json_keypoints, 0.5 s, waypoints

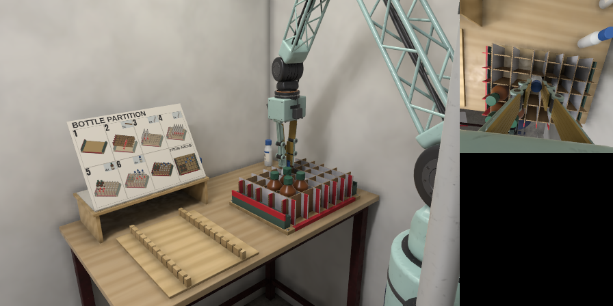R 687 -196 162, -1 0 -100, 0 -100 0, 28. Camera -198 757 620, 75 -58 -31, -62 -78 -4
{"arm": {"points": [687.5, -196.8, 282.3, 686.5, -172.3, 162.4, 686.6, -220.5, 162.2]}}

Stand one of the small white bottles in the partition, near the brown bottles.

{"arm": {"points": [685.8, -196.2, 267.8, 685.5, -176.1, 147.8, 685.5, -215.9, 147.8]}}
